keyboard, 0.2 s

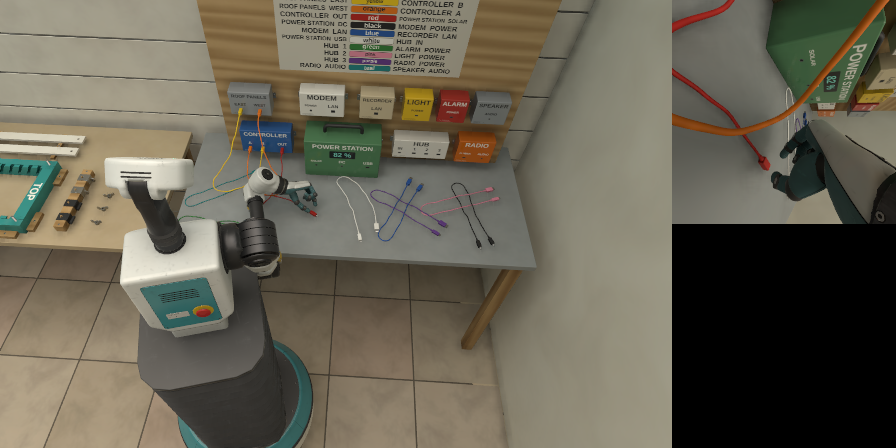R -75 1306 1065, 53 75 -40, 62 -3 78, 12, tips 15 28 124, 15 66 126, 6 44 74, -10 40 66, -22 39 59. Base. Camera 2168, 1 80 60, 100 -1 0

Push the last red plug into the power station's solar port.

> f9 k3 l3
